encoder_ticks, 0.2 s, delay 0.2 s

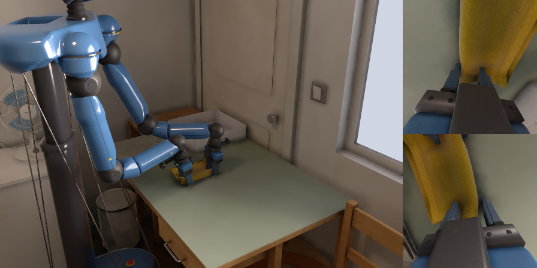R joints -38 2 97 8 -83 10, 402 72 23, 13 28 -95, 48 -86 -18, 55. L joints -11 19 75 -8 -101 -141, 524 156 19, -9 16 -98, -48 86 18, 44. Torso joints 717. Base. Camera 442 -1500 949, 2 91 -41, 100 -3 -2
1619,2072,3155,2138,1099,2160,55,1918,2266,2906,1958,897,449,44,717,0,0,2048

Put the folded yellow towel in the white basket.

1610,2075,3150,2131,1102,2168,28,1924,2262,2907,1963,901,443,26,716,0,0,2048
